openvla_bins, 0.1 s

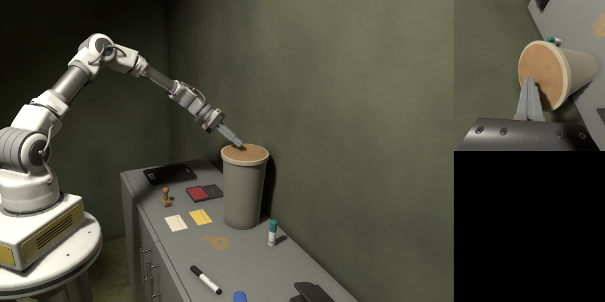R 42 -29 1289, 75 66 0, -58 66 47, 0. Camera 783, 3 -92 -38

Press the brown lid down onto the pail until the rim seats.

130 133 129 130 127 129 0
